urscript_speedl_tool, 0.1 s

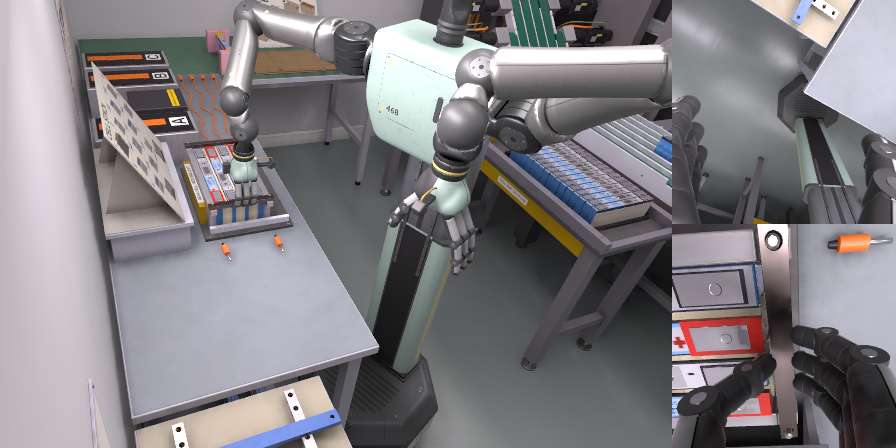R -168 914 1230, -2 100 0, 42 1 -91, 11, tips 0 -15 144, 23 14 146, 0 14 147, -23 13 147. L 237 573 702, 0 100 0, -75 0 66, 126, tips 0 76 145, 23 -74 147, 0 -74 147, -23 -74 147. Base. Camera 1039, 8 62 78, 99 -12 0

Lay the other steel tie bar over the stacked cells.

speedl(in_tool([0.000, -0.001, 0.005, 0.06, 0.01, 0.00]), a=5) # right
rq_move(255) # right
set_thumb([0.000, -0.115, 0.075]) # right
set_index([0.000, 0.070, 0.030]) # right
set_middle([0.000, 0.075, 0.035]) # right
set_ring([0.000, 0.072, 0.035]) # right
speedl(in_tool([0.000, 0.000, 0.000, 0.00, 0.00, 0.00]), a=5) # left
rq_move(0) # left
set_thumb([0.000, 0.000, 0.000]) # left
set_index([0.000, 0.000, 0.000]) # left
set_middle([0.000, 0.000, 0.000]) # left
set_ring([0.000, 0.000, 0.000]) # left
set_base([0.000, 0.000, 0.00])
